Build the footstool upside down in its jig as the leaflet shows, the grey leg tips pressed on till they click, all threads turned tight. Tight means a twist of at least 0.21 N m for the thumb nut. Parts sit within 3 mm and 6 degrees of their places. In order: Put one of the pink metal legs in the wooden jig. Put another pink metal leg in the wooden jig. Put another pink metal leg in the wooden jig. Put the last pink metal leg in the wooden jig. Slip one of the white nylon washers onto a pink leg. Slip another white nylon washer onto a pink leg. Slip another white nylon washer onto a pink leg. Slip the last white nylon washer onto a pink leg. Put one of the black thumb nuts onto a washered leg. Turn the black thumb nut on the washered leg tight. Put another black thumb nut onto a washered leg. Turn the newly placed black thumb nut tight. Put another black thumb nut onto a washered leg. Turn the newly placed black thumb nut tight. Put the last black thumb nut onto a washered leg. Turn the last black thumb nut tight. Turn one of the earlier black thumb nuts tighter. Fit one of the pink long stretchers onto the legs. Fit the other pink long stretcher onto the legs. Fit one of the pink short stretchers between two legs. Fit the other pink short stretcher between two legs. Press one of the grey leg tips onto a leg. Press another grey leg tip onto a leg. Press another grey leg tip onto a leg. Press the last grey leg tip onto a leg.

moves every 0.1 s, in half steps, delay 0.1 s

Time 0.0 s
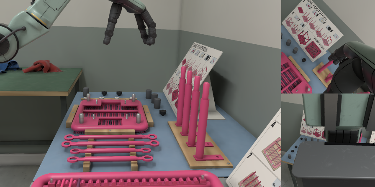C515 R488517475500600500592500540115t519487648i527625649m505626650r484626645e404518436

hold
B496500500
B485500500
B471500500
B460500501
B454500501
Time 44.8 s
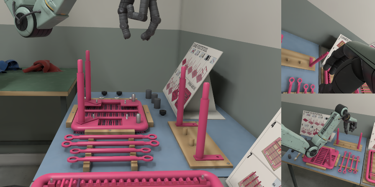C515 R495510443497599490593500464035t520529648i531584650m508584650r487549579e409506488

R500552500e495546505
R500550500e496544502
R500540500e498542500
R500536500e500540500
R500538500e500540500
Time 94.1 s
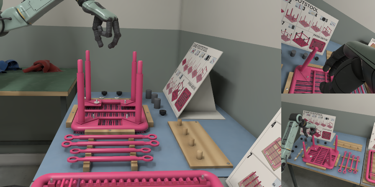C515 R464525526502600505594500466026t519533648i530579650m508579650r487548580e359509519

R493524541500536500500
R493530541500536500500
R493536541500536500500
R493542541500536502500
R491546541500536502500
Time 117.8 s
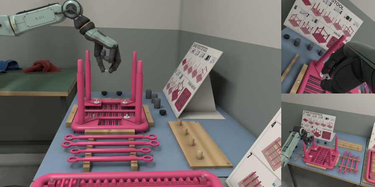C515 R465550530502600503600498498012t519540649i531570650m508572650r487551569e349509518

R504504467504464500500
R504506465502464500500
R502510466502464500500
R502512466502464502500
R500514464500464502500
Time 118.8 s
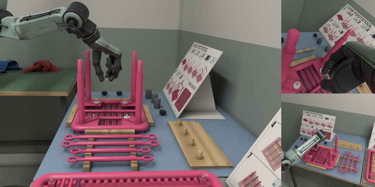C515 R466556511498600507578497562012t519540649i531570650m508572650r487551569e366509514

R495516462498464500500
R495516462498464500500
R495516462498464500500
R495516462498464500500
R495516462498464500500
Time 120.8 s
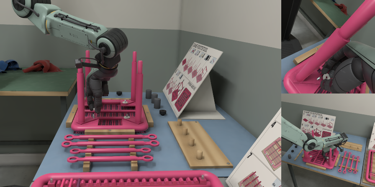C515 R462575477501600501459500591012t519540649i531570650m508572650r487551569e407490489

hold
R494508499
R489516495
R489518495
R494514497t500507498i499497499
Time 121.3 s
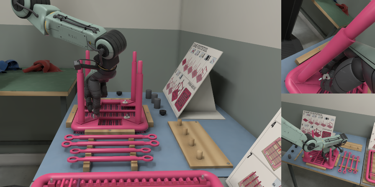C515 R461577477500600500459500591012t519540649i531570650m508572650r487551569e407491489

R496512499
R498512498
R500512500
R500510500t501506499i499498500m500497499
R500506500t500502500i500499500m500499500
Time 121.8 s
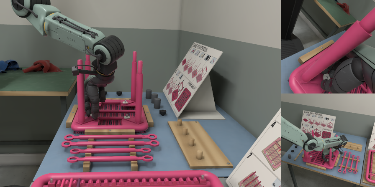C515 R459580476500600500459500591012t518540649i531570650m508572650r487551569e407490488

R500506500t500499500i500501500m500501501
hold
Rm500502501
Rt500500499i500502500m500503501
Rt500498500i500503500m500505501
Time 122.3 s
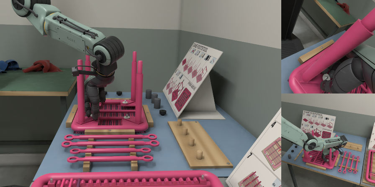C515 R459580476501600501459500591015t518537649i531571650m508572649r487551569e408489488

Rt501495499i500507500m500509501r500499503
Rt501495500m500510501r500499506
Rt501498500m501511502r500497508
Rm501509502r500499506
Ri500501500r500499505
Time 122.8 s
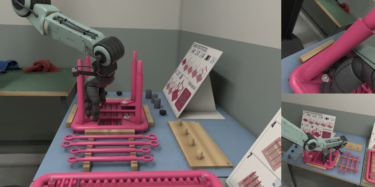C515 R460581476501600500459500591026t519532649i531578650m508577648r487550574e408489488

Rm501507503
Rm500498500
Rm500495500
R500498500t500498500i500503500m499497499
R500482500t500493499i500506500m500503499
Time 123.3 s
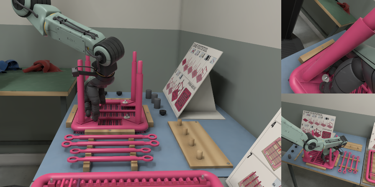C515 R459581476501600500459500591028t519533649i531579650m509582650r487549579e408490488

R500464504t500494500
R500456520498502500500m500503500r500500501
R503456542
R505468570496502500500
R507482592
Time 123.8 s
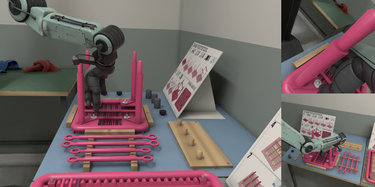C515 R460572480501600499460501592038t519527649i531585650m508585650r487549580e402494493

R509492602498502500500
R511496603500504500500
R513500601500504500500
R513502601500504498500
R513502603502504498500
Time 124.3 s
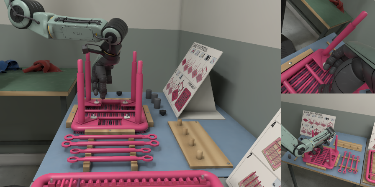C515 R462569507501600496463504593038t519527649i531585650m508585650r487549580e396500506

R513502603502504500500
R513504603502504500500
R515504603
R515504603502504500500
R515504603502506500500
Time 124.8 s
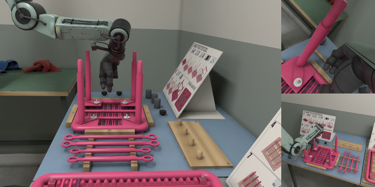C515 R466570535501600495466505594038t519527649i531585650m508585650r487549580e396501515

R517504603504506500500
R519504600504506500500
R520508600504506500500
R520512600504506500500
R523518590504508500500
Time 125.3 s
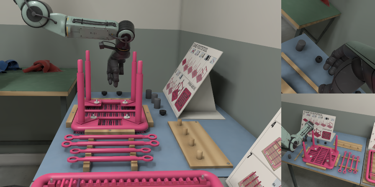C515 R470572562500600496471504596038t519527649i531585650m508585650r487549580e400499525

R525526575504508501500
R522530550506506499500
R517528524
R507518507
hold
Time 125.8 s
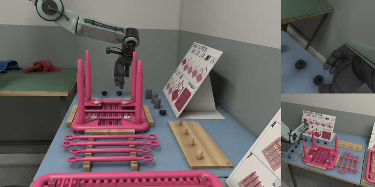C515 R475579579499600499476501597038t519527649i531585650m508585650r487549580e410492532

hold
hold
R496512499
R490522497502502498500
R490526497
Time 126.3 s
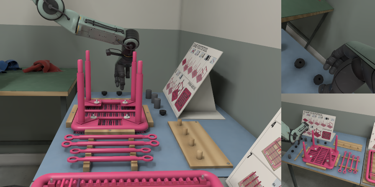C515 R475580579500600499476500597038t519527649i531585650m508585650r487549580e410492532

R494526499
R500524500
R502520500
R500512500
hold
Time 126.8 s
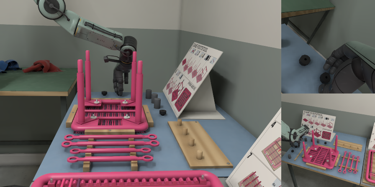C515 R474587579500600500477500597038t519527649i531585650m508585650r487549580e412491532

hold
Rt500503500i500499500m500498500
Rt500507500i500496500m500495500
Rm500495500
Rt500506500i500496500m500495500
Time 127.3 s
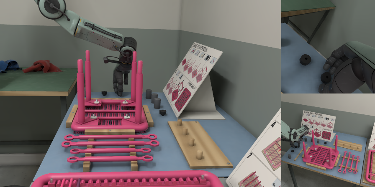C515 R474588579501600500477500597034t519530649i531584650m508583650r487549580e412491532

Rt500505500i500496500m500495500
Rt500504500i500496500m500495500
Rt500504500i500496500m500495500
Rt500500499i500495500m500499500
Rt500502499i500499500m500499499
